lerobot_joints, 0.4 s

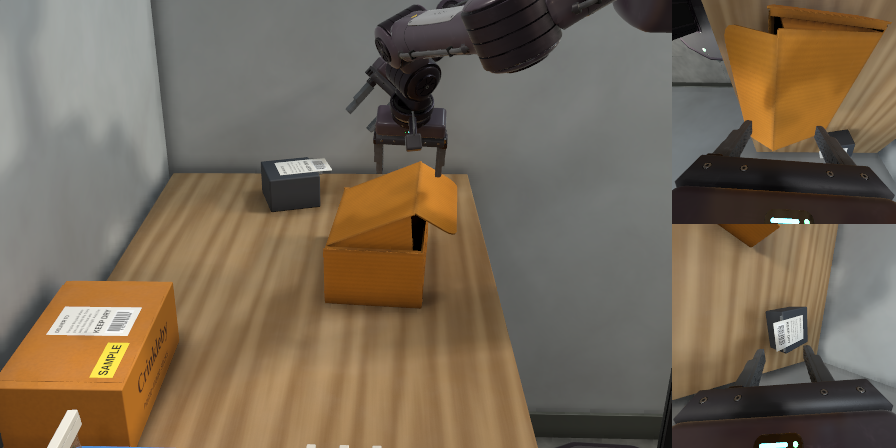R joints 2 53 -14 79 -34 -5 135, 559 -407 962, 66 25 -71, 67 25 70, 54. L joints 64 26 -91 90 -53 -11 54, 447 -42 991, 3 -43 -90, 100 -1 3, 89. Torso joints 932. Base. Camera 411 1288 1501, 11 -90 -42, -99 -12 -2
{"right_j1.pos": 2.2, "right_j2.pos": 52.8, "right_j3.pos": -13.7, "right_j4.pos": 79.0, "right_j5.pos": -34.3, "right_j6.pos": -5.3, "right_j7.pos": 134.6, "right_grip.pos": 49, "left_j1.pos": 64.3, "left_j2.pos": 25.6, "left_j3.pos": -91.4, "left_j4.pos": 89.7, "left_j5.pos": -53.2, "left_j6.pos": -10.8, "left_j7.pos": 53.8, "left_grip.pos": 81, "t1.pos": 932.2, "forward.pos": 0.0, "left.pos": 0.0, "turn_left.pos": 0.0}

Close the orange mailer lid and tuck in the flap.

{"right_j1.pos": 2.3, "right_j2.pos": 52.9, "right_j3.pos": -13.7, "right_j4.pos": 78.9, "right_j5.pos": -34.4, "right_j6.pos": -5.3, "right_j7.pos": 134.6, "right_grip.pos": 49, "left_j1.pos": 67.2, "left_j2.pos": 28.7, "left_j3.pos": -89.0, "left_j4.pos": 92.2, "left_j5.pos": -54.2, "left_j6.pos": -4.0, "left_j7.pos": 54.5, "left_grip.pos": 91, "t1.pos": 931.2, "forward.pos": -0.2, "left.pos": 0.1, "turn_left.pos": 0.0}
